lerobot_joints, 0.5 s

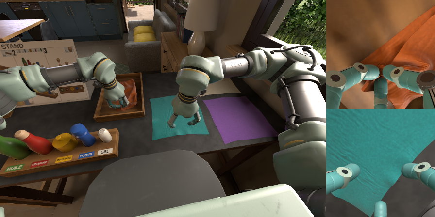R joints 97 38 -89 134 -125 110 61, 381 -137 69, 13 0 -99, -99 1 -13, 61, tips 0 -38 147, 33 19 147, -34 19 147. L joints 94 30 -97 96 -124 95 38, 557 125 26, 17 -3 -99, 99 0 17, 6, tips 0 12 145, 10 -5 144, -9 -5 145. Torso joints 237. Base. Head -10 48. Camera 103 -14 471, 65 -12 -75, -17 -98 0
{"right_j1.pos": 97.5, "right_j2.pos": 37.6, "right_j3.pos": -89.4, "right_j4.pos": 133.6, "right_j5.pos": -125.4, "right_j6.pos": 110.4, "right_j7.pos": 60.7, "right_grip.pos": 43, "right_thumb_x.pos": 0.0, "right_thumb_y.pos": -38.0, "right_thumb_z.pos": 146.9, "right_index_x.pos": 33.3, "right_index_y.pos": 19.1, "right_index_z.pos": 146.6, "right_middle_x.pos": -33.5, "right_middle_y.pos": 19.1, "right_middle_z.pos": 146.5, "left_j1.pos": 94.3, "left_j2.pos": 29.8, "left_j3.pos": -96.8, "left_j4.pos": 95.9, "left_j5.pos": -124.0, "left_j6.pos": 95.1, "left_j7.pos": 37.9, "left_grip.pos": 5, "left_thumb_x.pos": 0.0, "left_thumb_y.pos": 11.8, "left_thumb_z.pos": 145.3, "left_index_x.pos": 10.0, "left_index_y.pos": -5.2, "left_index_z.pos": 144.3, "left_middle_x.pos": -9.3, "left_middle_y.pos": -5.1, "left_middle_z.pos": 144.8, "t1.pos": 237.1, "forward.pos": 0.0, "left.pos": 0.0, "turn_left.pos": 0.0, "pan.pos": -10.0, "tilt.pos": 48.1}

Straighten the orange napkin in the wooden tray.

{"right_j1.pos": 97.5, "right_j2.pos": 37.6, "right_j3.pos": -89.4, "right_j4.pos": 133.6, "right_j5.pos": -125.3, "right_j6.pos": 110.4, "right_j7.pos": 60.7, "right_grip.pos": 43, "right_thumb_x.pos": 0.0, "right_thumb_y.pos": -38.1, "right_thumb_z.pos": 146.9, "right_index_x.pos": 33.1, "right_index_y.pos": 19.0, "right_index_z.pos": 146.6, "right_middle_x.pos": -33.3, "right_middle_y.pos": 18.8, "right_middle_z.pos": 146.5, "left_j1.pos": 94.4, "left_j2.pos": 29.9, "left_j3.pos": -96.7, "left_j4.pos": 96.1, "left_j5.pos": -124.0, "left_j6.pos": 95.2, "left_j7.pos": 38.0, "left_grip.pos": 22, "left_thumb_x.pos": 0.0, "left_thumb_y.pos": 23.0, "left_thumb_z.pos": 147.0, "left_index_x.pos": 20.2, "left_index_y.pos": -11.6, "left_index_z.pos": 146.8, "left_middle_x.pos": -20.3, "left_middle_y.pos": -11.9, "left_middle_z.pos": 146.7, "t1.pos": 237.1, "forward.pos": 0.0, "left.pos": 0.1, "turn_left.pos": 0.0, "pan.pos": -10.1, "tilt.pos": 48.1}
